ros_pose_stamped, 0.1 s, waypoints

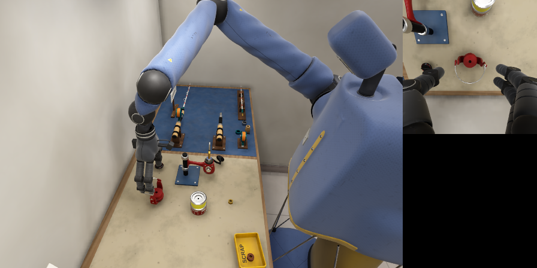R 659 190 133, 0 0 -100, -12 99 0, 107, tips 0 -66 176, 15 64 178, -15 64 178. Camera 327 718 781, 22 -76 -61, -96 -28 0
pose: {position: {x: 0.6585, y: 0.1901, z: 0.1326}, orientation: {x: 0.062, y: -0.998, z: 0.001, w: 0.000}}
gripper: {position: 0.1074}
thumb: {thumb_x: 0.0000, thumb_y: -0.0656, thumb_z: 0.1764}
index: {index_x: 0.0152, index_y: 0.0642, index_z: 0.1782}
middle: {middle_x: -0.0152, middle_y: 0.0644, middle_z: 0.1783}

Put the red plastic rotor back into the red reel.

pose: {position: {x: 0.6586, y: 0.1882, z: 0.0803}, orientation: {x: 0.064, y: -0.998, z: 0.001, w: 0.001}}
gripper: {position: 0.0988}
thumb: {thumb_x: 0.0000, thumb_y: -0.0611, thumb_z: 0.1764}
index: {index_x: 0.0152, index_y: 0.0610, index_z: 0.1781}
middle: {middle_x: -0.0152, middle_y: 0.0611, middle_z: 0.1783}
